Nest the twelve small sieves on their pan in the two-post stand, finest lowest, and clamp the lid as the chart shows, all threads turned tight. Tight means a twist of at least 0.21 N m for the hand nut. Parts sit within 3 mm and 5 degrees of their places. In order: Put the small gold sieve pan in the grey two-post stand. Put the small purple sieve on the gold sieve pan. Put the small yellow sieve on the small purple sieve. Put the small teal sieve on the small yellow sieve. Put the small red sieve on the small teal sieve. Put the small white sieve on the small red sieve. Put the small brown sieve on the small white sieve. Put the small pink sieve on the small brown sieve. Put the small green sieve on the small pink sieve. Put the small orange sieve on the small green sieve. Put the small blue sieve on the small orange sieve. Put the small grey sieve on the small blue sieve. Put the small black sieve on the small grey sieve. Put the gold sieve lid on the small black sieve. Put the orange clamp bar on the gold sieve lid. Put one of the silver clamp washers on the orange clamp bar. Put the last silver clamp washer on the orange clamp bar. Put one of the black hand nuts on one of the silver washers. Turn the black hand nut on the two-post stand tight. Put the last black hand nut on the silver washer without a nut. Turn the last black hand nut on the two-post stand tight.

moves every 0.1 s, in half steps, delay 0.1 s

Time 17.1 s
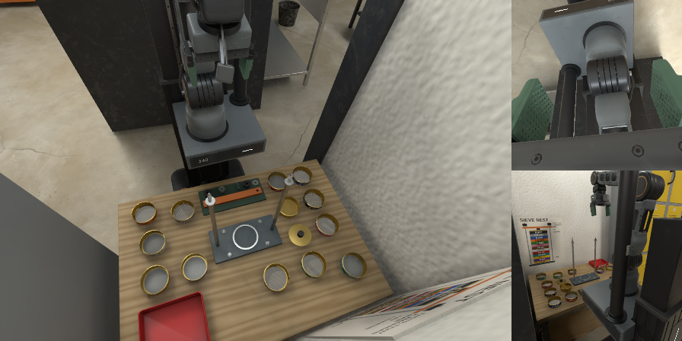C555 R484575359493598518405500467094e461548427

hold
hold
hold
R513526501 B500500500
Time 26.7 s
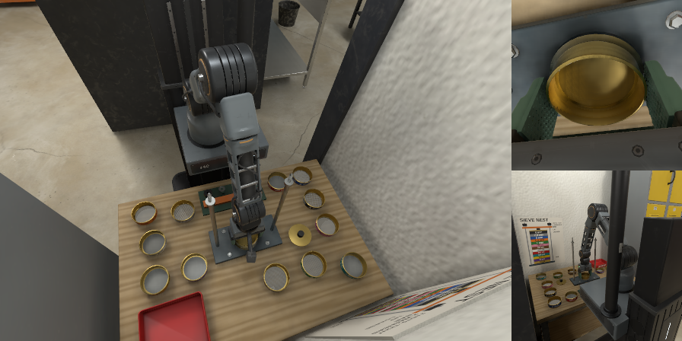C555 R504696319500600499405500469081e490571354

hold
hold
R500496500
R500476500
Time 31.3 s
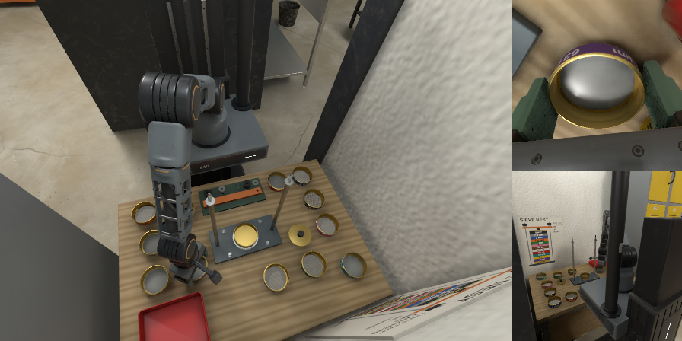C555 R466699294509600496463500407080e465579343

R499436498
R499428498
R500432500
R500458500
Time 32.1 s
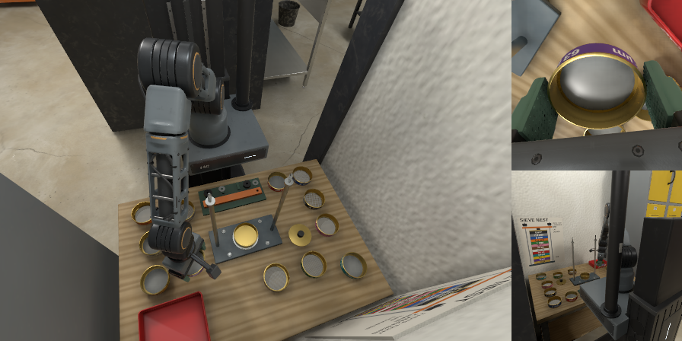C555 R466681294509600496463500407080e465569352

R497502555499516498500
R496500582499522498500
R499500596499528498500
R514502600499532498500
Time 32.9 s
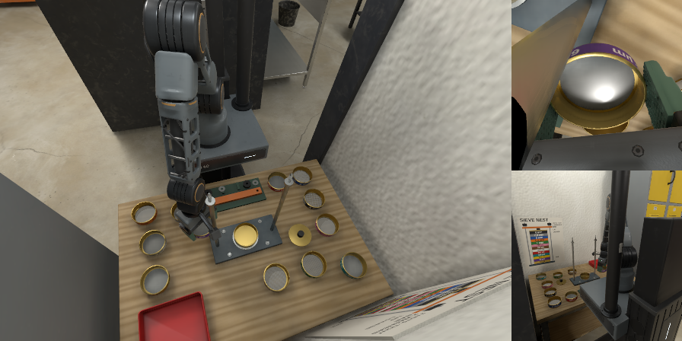C555 R471682323509599491434499425080e468558366

R598504521502532499500
R597502498502532499500
R592502477502530499500
R576504459502526499500
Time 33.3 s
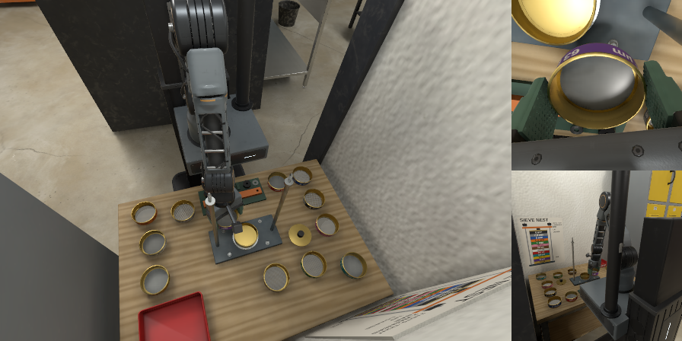C555 R491683328507599489418499443080e478557369

R562508449503522501500
R540518458503516501500
R520526473500508500500
R507524489
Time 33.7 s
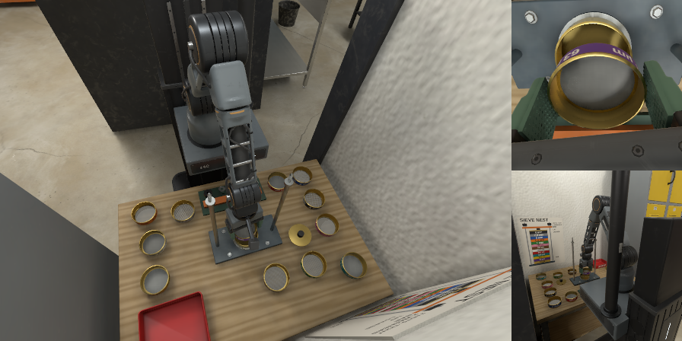C555 R504685319504599491410500457080e486562363

R503516497
R502512499500500500500
R500512500
R498510501
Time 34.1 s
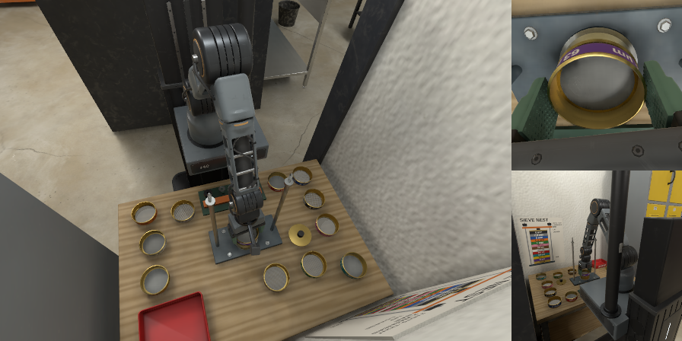C555 R505689318505599490409500458080e488565360

R498506501
R499502498
hold
R500502500
hold
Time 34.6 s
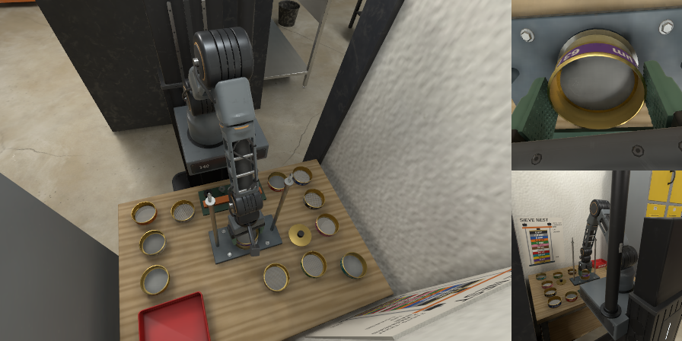C555 R504690318504599490409500458080e488566359

R500502500500500500514
hold
hold
hold
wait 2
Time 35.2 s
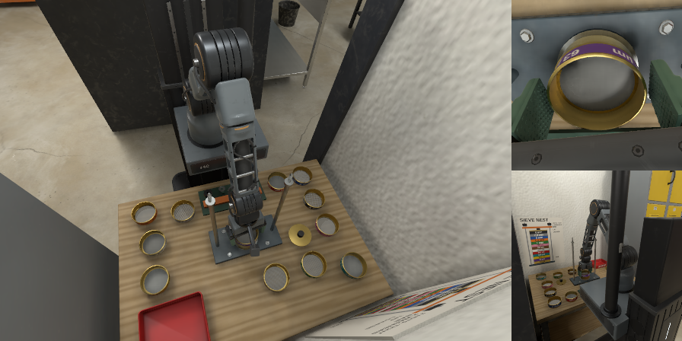C555 R504691318504599490409500458094e488566359

R500496500
R500476500
R499456503
R495454508
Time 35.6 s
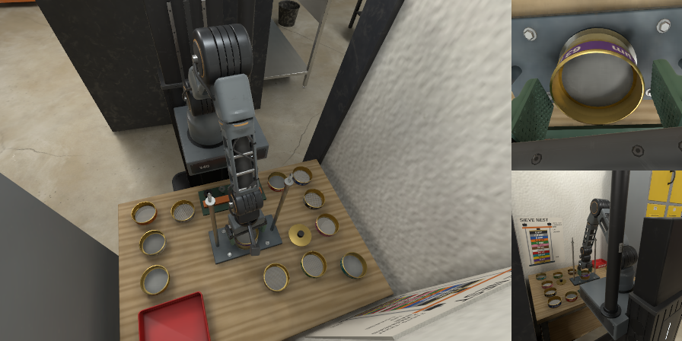C555 R504687318504599490409500458094e487565360

R487468516
R466486534
R445500546500502500500
R420506543
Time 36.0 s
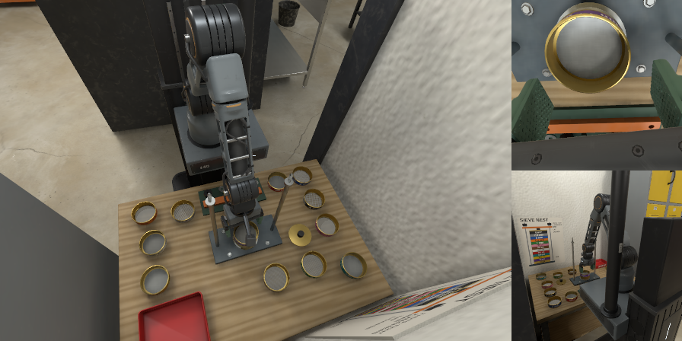C555 R500682323504599490409500458094e484559367

R405508525
R396510500500498500500
R394512480
R397514457
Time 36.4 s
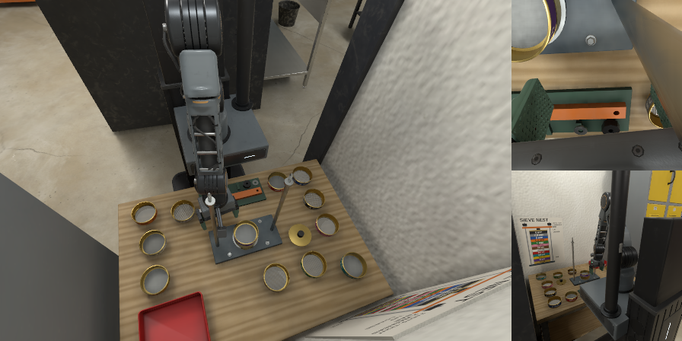C555 R480684327505599490409500458094e475557368

R404514442503500503500
R410514431506498504500
R415514425506498504500
R417514420506500504500
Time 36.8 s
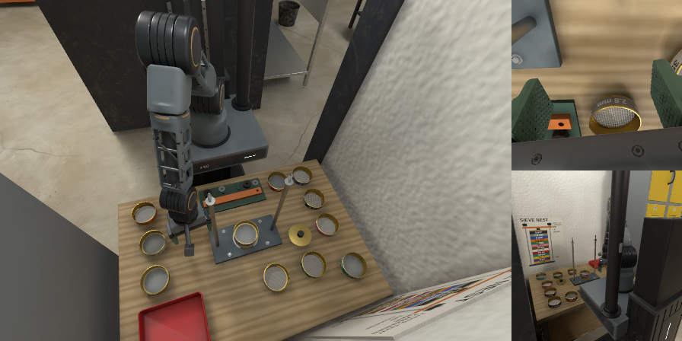C555 R460686315504600493410500457094e464562360

R421516420506500504500
R425516419506498504500
R428514420506498504500
R438512431506500504500
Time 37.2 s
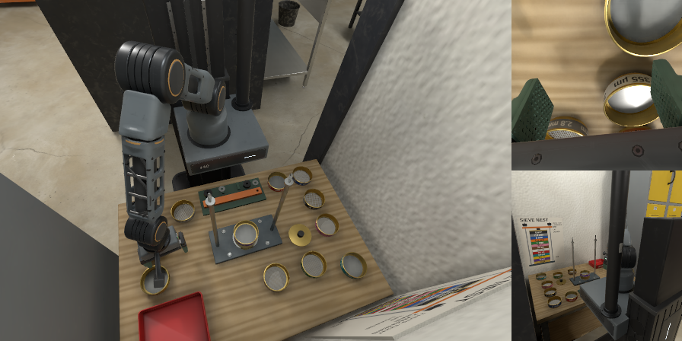C555 R444689299502600497410500457094e456571351

R454510451
R475506473501500504500
R492502490
hold
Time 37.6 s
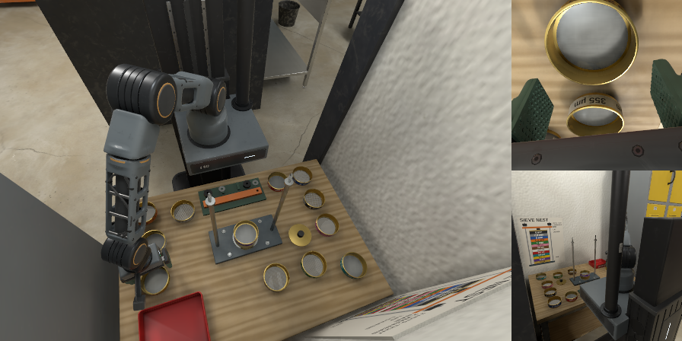C555 R435691290500600500410500457094e451579345

hold
hold
hold
R507502485
R513508472499500498500
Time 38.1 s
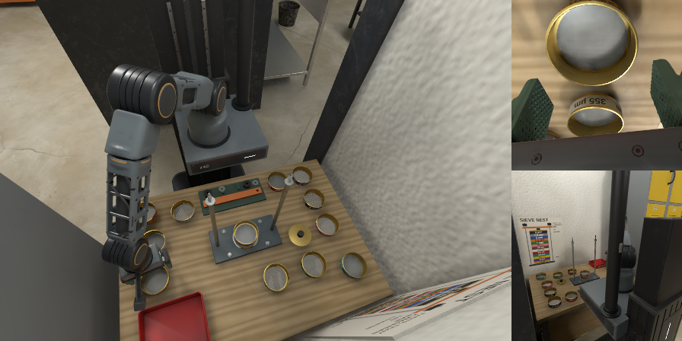C555 R435691290499600500410499457094e451579345

R515522471
R510532481
R505534490
R501530497
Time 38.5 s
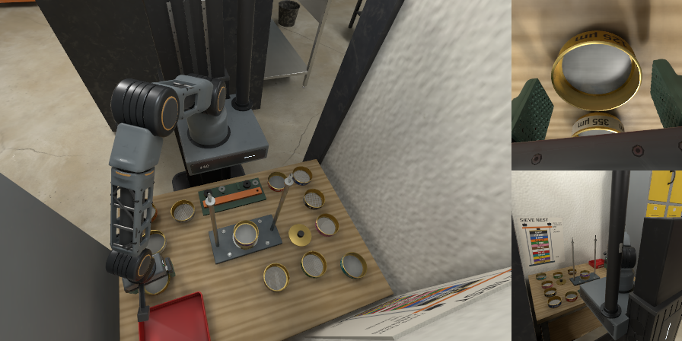C555 R438696285500600500410500457094e452584341

R500518500
hold
hold
R500498500500500500460
R500500500500500500460
